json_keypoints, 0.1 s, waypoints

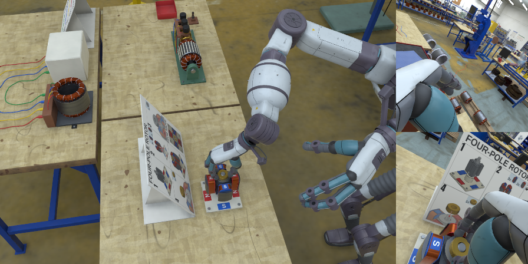R 799 26 153, -1 0 -100, 99 -16 -1, 30, tips 21 31 153, 35 82 155, 9 82 154. L 668 324 576, 81 -27 -52, -30 -95 3, 119, tips 21 14 152, 30 -130 154, 6 -130 154. Base. Camera 963 770 1267, -6 -65 -76, -100 10 0
{"right": {"points": [800.5, 26.0, 273.0, 774.5, 30.4, 153.2, 824.2, 22.4, 152.7], "thumb": [20.9, 31.1, 152.9], "index": [34.8, 82.0, 155.0], "middle": [9.2, 81.7, 153.9]}, "left": {"points": [571.0, 356.3, 638.7, 647.2, 257.3, 578.5, 689.0, 389.8, 574.0], "thumb": [21.4, 13.5, 151.9], "index": [29.9, -129.6, 153.6], "middle": [5.8, -130.1, 154.5]}, "base": [0.0, 0.0, 0.000]}

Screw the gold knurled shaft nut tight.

{"right": {"points": [799.3, 28.3, 272.0, 787.9, 42.1, 152.0, 808.1, 12.1, 152.0], "thumb": [22.9, 45.6, 149.0], "index": [32.6, 71.3, 152.0], "middle": [8.9, 74.3, 151.6]}, "left": {"points": [570.7, 356.8, 639.5, 646.8, 257.7, 579.5, 688.8, 390.1, 574.9], "thumb": [21.3, 13.5, 151.9]}, "base": [0.7, 0.0, 0.000]}
